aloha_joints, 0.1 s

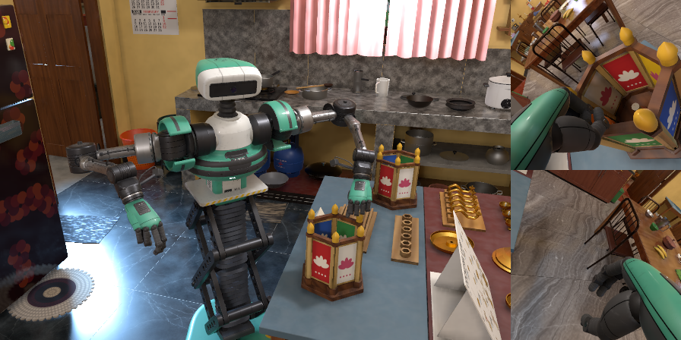R joints 102 104 -89 122 92 -63 3, 394 -402 331, 0 0 -100, 96 26 0, 34, tips 15 22 124, 24 71 125, 6 71 125, -10 40 66, -21 39 60. L joints 66 95 -75 123 98 -42 -21, 395 302 227, 3 0 -100, -73 69 -2, 0, tips 35 -65 102, 21 -42 64, 5 -40 63, -10 -38 59, -22 -37 55. Torso joints 316. Base. Camera 1491 -624 1031, -82 41 -40, 45 89 -2
[1.154, 1.665, -1.302, 2.152, 1.708, -0.739, -0.373, 0.00, 0.035, -0.065, 0.102, 0.021, -0.042, 0.064, 0.005, -0.040, 0.063, -0.010, -0.038, 0.059, -0.022, -0.037, 0.055, 1.778, 1.821, -1.550, 2.124, 1.597, -1.091, 0.046, 0.35, 0.015, 0.022, 0.124, 0.024, 0.071, 0.125, 0.006, 0.071, 0.125, -0.010, 0.040, 0.066, -0.021, 0.039, 0.060, 0.316, 0.000, 0.000, 0.000]

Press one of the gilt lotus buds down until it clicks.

[1.177, 1.671, -1.266, 2.155, 1.747, -0.813, -0.360, 0.00, 0.034, -0.065, 0.102, 0.021, -0.042, 0.064, 0.005, -0.041, 0.066, -0.011, -0.037, 0.060, -0.022, -0.037, 0.055, 1.780, 1.824, -1.548, 2.125, 1.600, -1.093, 0.043, 0.36, 0.015, 0.022, 0.124, 0.024, 0.071, 0.125, 0.006, 0.072, 0.125, -0.010, 0.040, 0.066, -0.021, 0.039, 0.059, 0.316, 0.000, 0.000, 0.000]
